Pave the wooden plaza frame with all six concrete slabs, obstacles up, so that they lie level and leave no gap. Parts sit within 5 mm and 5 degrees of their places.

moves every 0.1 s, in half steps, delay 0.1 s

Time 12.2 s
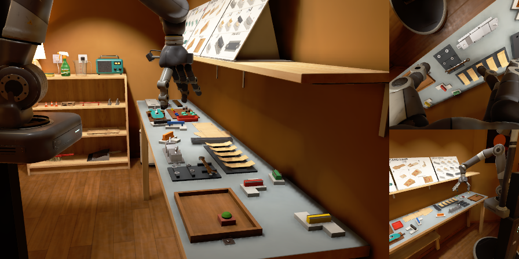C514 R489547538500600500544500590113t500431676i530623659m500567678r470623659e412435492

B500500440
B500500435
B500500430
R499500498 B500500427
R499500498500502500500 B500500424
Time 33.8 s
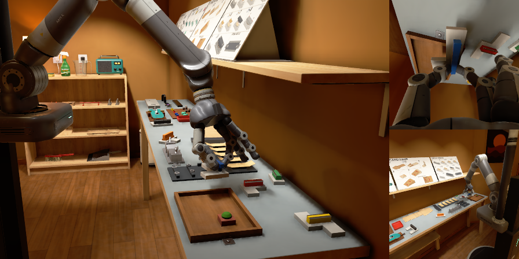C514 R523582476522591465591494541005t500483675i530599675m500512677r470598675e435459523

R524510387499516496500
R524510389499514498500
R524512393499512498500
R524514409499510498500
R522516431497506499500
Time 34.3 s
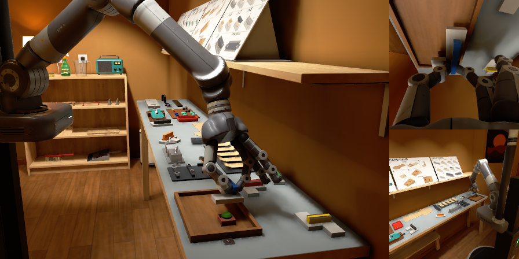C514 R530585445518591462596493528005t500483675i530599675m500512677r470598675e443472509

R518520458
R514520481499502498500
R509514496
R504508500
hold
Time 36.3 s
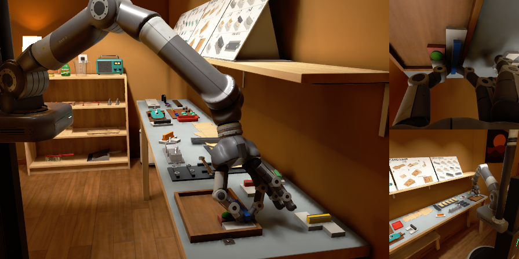C514 R535596437519591464596490526005t500483675i530599675m500512677r470598675e447481502

hold
Rt500511496m500483493
R500500500t500499500m500499500
Rt500498500m500501500
R500500500t500498500m500502500
Rt500497499m500503499
Rt500497500
Rm500502500
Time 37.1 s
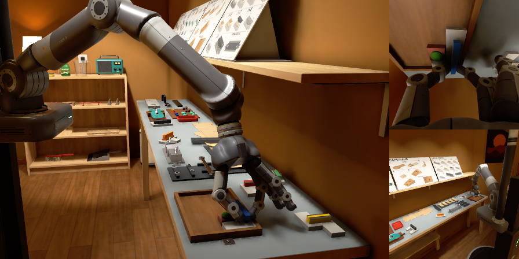C514 R535596437519591464596490526012t500479675i530599675m500515677r470598675e447481502

Rt500500501i500512493m500504500r500512493
Rt500500501i500516490m500504501r500516490
Ri500515490r500516490
Rt500495500i500512491m500506501r500514490
R500496500t500487500i500510492m500511500r500510492
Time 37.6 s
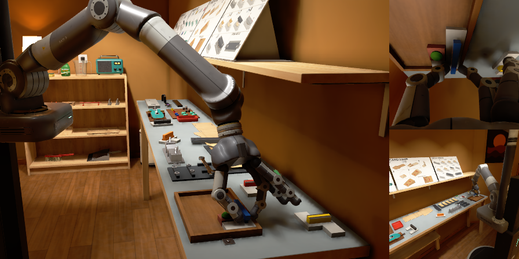C514 R535595437519591464596490526019t500478676i530616664m500520678r470617664e447481502

R499488498t500486500i500508494m500510500r500507494
R499478498502502499500t500491500i500505496r500504496
R500470500505506496500t500498500i500502498m500503500r500504496
R506468500512516487500
R514472497518526480500i500501499r500505496
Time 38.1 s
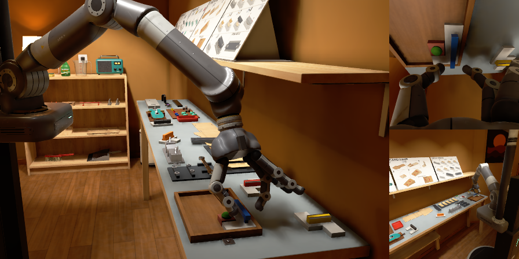C514 R535589438521592467597485520041t500466676i530622659m500530678r470621660e444478501

R524476495524536475500i500504496
R532482500530542473500i500504496r500503497
R535488501532544472500
R537492500532546472500i500504496
R539496501534544471500
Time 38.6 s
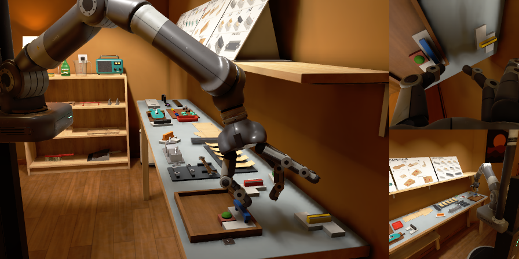C514 R544585437534592481588462474040t500467676i530622660m500530678r470625657e442479494

R540500503535544473500
R539504501537544474500
R540506503538542476500
R539508501539542478500
R542508503541542479500
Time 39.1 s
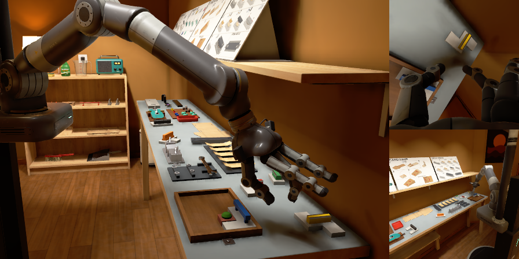C514 R556586438550587495557462427040t500467676i530622660m500530678r470625657e443486487

R539510500542540481500
R537512500542538481500
R530514499539536484500
R525514498536530488500
R516514498525518492500
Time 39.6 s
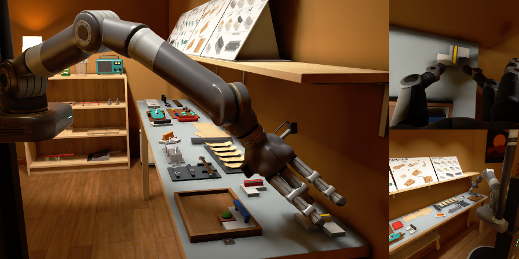C514 R566589439562578506522490403040t500467676i530622660m500530678r470625657e443497480

R510512498514508497500
R507508501506504498500
R504506500
hold
R500500500
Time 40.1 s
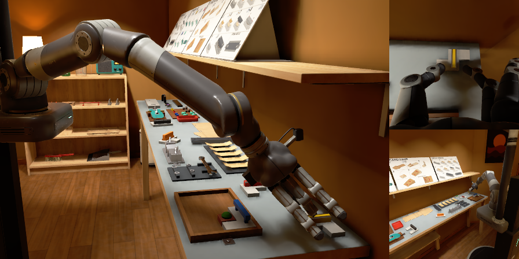C514 R568591438564576508518496402040t500467676i530622660m500530678r470625657e444501478

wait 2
R507506501t500504500i500503497m500496500
R514514503t500505500m500495500
R521524504t500505500m500495500
R526526505t500505500m500495500
R521524504t500505500m500495500
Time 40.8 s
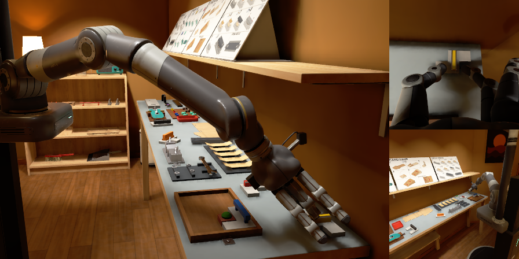C514 R570594439564576509518496402032t500471676i530621660m500526678r470625657e446506479

R516516502500500500500t500505500m500495500
R509508501t500505500m500495500
R504504500t500505500m500495500
Rt500505500m500495500
Rt500505500m500495500
